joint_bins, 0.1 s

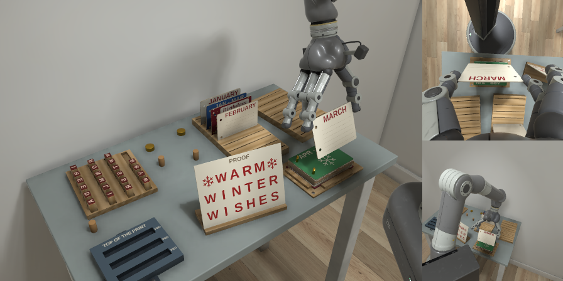R joints 61 16 -4 113 -25 86 -128, 212 -341 172, -17 33 -93, 80 59 6, 133, tips 0 -81 176, 30 112 166, 0 75 178, -30 112 167. Torso joints 699. Base. Camera 445 464 692, 5 -80 -60, -100 -4 -2

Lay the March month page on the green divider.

127 133 128 131 131 121 133 198 128 128 128 128 128 128 128 128 128 128 128 128 128 128 128 128
